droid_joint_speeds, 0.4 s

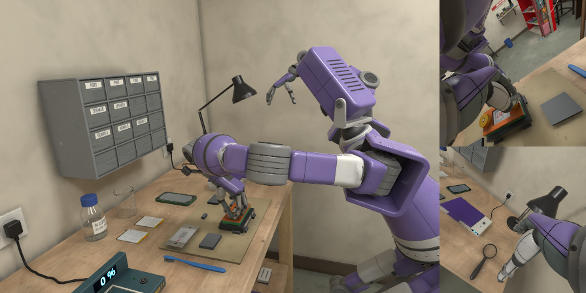R joints 64 126 -1 99 125 -78 6, 376 -422 313, 0 0 -100, 100 0 0, 96, tips 15 -12 123, 21 106 124, 4 106 125, -13 107 122. L joints 143 37 -111 81 129 -115 -141, 471 223 64, -1 1 -100, 100 -9 -1, 0, tips 24 -47 119, 23 -56 124, 6 -60 125, -10 -42 56. Torso joints 315. Base. Camera 248 986 497, 30 -92 -26, -96 -29 -8

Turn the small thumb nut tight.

[0.01, 0.01, 0.00, 0.02, 0.00, 0.00, 0.01, 0.00, 0.000, 0.000, 0.000, 0.000, 0.000, 0.000, 0.000, 0.000, 0.000, 0.000, 0.000, 0.000, 0.05, 0.21, -0.08, -0.02, 0.32, 0.36, 0.74, 0.61, -0.013, 0.085, 0.015, 0.006, -0.040, 0.006, 0.001, -0.046, 0.010, -0.001, 0.005, 0.016, 0.002, 0.000, -0.001, -0.004]
